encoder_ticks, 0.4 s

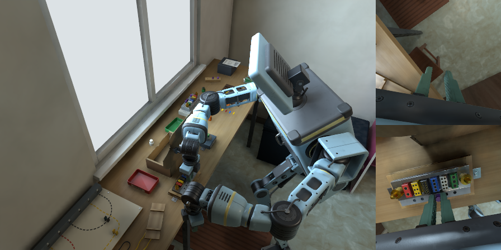R joints 112 6 -88 70 82 -89 105, 567 0 833, 1 -1 -100, -66 -75 0, 10. L joints 118 37 -91 76 89 -88 -137, 612 258 865, 0 0 -100, -7 100 0, 26. Torso joints 366. Base. Camera 756 835 1941, -16 -73 -67, -97 22 -1
3326,2120,1048,2846,2975,1036,3240,10,3393,2467,1009,2912,3062,1052,488,26,366,0,0,2048

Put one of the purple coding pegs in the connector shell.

3329,2119,1033,2843,2983,1048,3239,0,3394,2466,1009,2911,3062,1051,487,26,366,0,0,2048
